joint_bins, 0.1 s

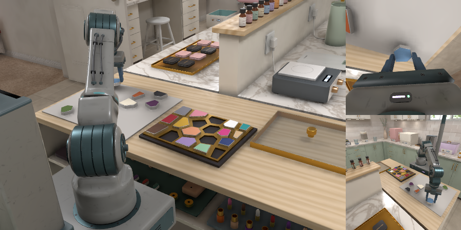R joints -37 56 12 54 -15 59 22, 604 477 47, 18 10 -98, -46 89 0, 48. Torso joints 478. Camera -382 -544 609, 71 53 -47, 57 -82 -5

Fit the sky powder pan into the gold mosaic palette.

131 117 125 147 130 122 139 88 128
